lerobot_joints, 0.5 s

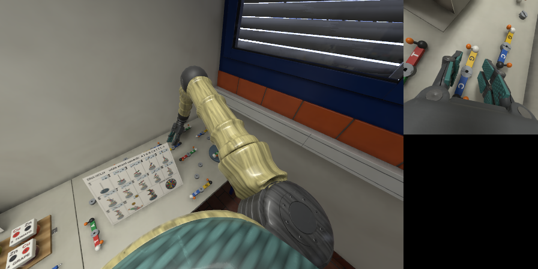R joints 105 21 -6 68 39 -64 34, 815 -376 76, -9 64 -76, 99 14 0, 46. Torso joints 787. Base. Head -42 43. Camera 112 -57 841, 54 -49 -68, -67 -74 0
{"j1.pos": 104.7, "j2.pos": 20.5, "j3.pos": -5.8, "j4.pos": 68.3, "j5.pos": 39.3, "j6.pos": -64.1, "j7.pos": 34.1, "grip.pos": 41, "t1.pos": 787.3, "forward.pos": 0.0, "left.pos": 0.0, "turn_left.pos": 0.0, "pan.pos": -42.0, "tilt.pos": 43.0}

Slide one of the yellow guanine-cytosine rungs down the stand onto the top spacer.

{"j1.pos": 102.2, "j2.pos": 20.4, "j3.pos": -4.6, "j4.pos": 67.4, "j5.pos": 39.8, "j6.pos": -62.8, "j7.pos": 33.5, "grip.pos": 41, "t1.pos": 787.2, "forward.pos": 0.0, "left.pos": 0.0, "turn_left.pos": 0.0, "pan.pos": -42.0, "tilt.pos": 43.0}
